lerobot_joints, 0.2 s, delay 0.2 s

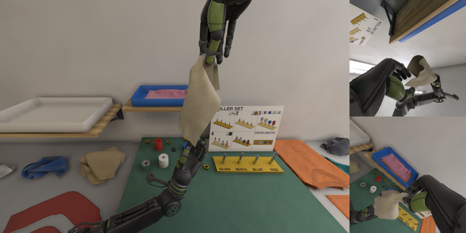R joints 139 25 -80 82 -79 102 -127, 415 -77 578, 3 0 -100, 99 14 3, 0, tips 17 44 122, 21 59 126, 4 53 124, -13 49 122, -27 51 109. L joints 29 15 -67 103 53 49 127, 383 -47 345, -14 -14 98, -88 48 -6, 29, tips 15 -26 124, 21 -69 125, 4 -71 125, -13 -71 122, -28 -73 109. Torso joints 469. Base. Head 0 32. Camera 111 0 612, 85 0 -52, 0 -100 0
{"right_j1.pos": 139.2, "right_j2.pos": 25.1, "right_j3.pos": -79.8, "right_j4.pos": 81.8, "right_j5.pos": -79.5, "right_j6.pos": 101.7, "right_j7.pos": -127.1, "right_grip.pos": 0, "right_thumb_x.pos": 16.7, "right_thumb_y.pos": 44.3, "right_thumb_z.pos": 122.1, "right_index_x.pos": 20.7, "right_index_y.pos": 58.5, "right_index_z.pos": 125.8, "right_middle_x.pos": 4.5, "right_middle_y.pos": 53.0, "right_middle_z.pos": 124.5, "right_ring_x.pos": -12.6, "right_ring_y.pos": 49.1, "right_ring_z.pos": 121.8, "right_little_x.pos": -27.5, "right_little_y.pos": 50.8, "right_little_z.pos": 109.3, "left_j1.pos": 29.4, "left_j2.pos": 15.4, "left_j3.pos": -66.7, "left_j4.pos": 103.1, "left_j5.pos": 52.6, "left_j6.pos": 49.4, "left_j7.pos": 126.6, "left_grip.pos": 31, "left_thumb_x.pos": 15.2, "left_thumb_y.pos": -25.5, "left_thumb_z.pos": 123.9, "left_index_x.pos": 20.8, "left_index_y.pos": -69.1, "left_index_z.pos": 125.3, "left_middle_x.pos": 3.9, "left_middle_y.pos": -70.9, "left_middle_z.pos": 125.0, "left_ring_x.pos": -12.6, "left_ring_y.pos": -70.7, "left_ring_z.pos": 121.5, "left_little_x.pos": -27.6, "left_little_y.pos": -72.8, "left_little_z.pos": 109.0, "t1.pos": 469.0, "forward.pos": 0.0, "left.pos": 0.0, "turn_left.pos": 0.0, "pan.pos": 0.1, "tilt.pos": 31.5}

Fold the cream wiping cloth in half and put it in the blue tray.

{"right_j1.pos": 139.2, "right_j2.pos": 25.1, "right_j3.pos": -79.8, "right_j4.pos": 81.8, "right_j5.pos": -79.5, "right_j6.pos": 101.7, "right_j7.pos": -127.0, "right_grip.pos": 0, "right_thumb_x.pos": 21.1, "right_thumb_y.pos": 80.2, "right_thumb_z.pos": 99.1, "right_index_x.pos": 19.7, "right_index_y.pos": 31.6, "right_index_z.pos": 112.9, "right_middle_x.pos": 4.9, "right_middle_y.pos": 41.8, "right_middle_z.pos": 118.3, "right_ring_x.pos": -12.6, "right_ring_y.pos": 49.0, "right_ring_z.pos": 121.8, "right_little_x.pos": -27.4, "right_little_y.pos": 51.3, "right_little_z.pos": 109.3, "left_j1.pos": 29.6, "left_j2.pos": 14.6, "left_j3.pos": -65.3, "left_j4.pos": 105.6, "left_j5.pos": 54.3, "left_j6.pos": 46.3, "left_j7.pos": 124.3, "left_grip.pos": 29, "left_thumb_x.pos": 15.3, "left_thumb_y.pos": -25.4, "left_thumb_z.pos": 124.2, "left_index_x.pos": 20.8, "left_index_y.pos": -67.1, "left_index_z.pos": 125.3, "left_middle_x.pos": 3.9, "left_middle_y.pos": -68.5, "left_middle_z.pos": 125.2, "left_ring_x.pos": -12.6, "left_ring_y.pos": -69.6, "left_ring_z.pos": 121.6, "left_little_x.pos": -27.6, "left_little_y.pos": -71.6, "left_little_z.pos": 109.0, "t1.pos": 469.0, "forward.pos": 0.1, "left.pos": 0.0, "turn_left.pos": 0.0, "pan.pos": 0.3, "tilt.pos": 31.6}
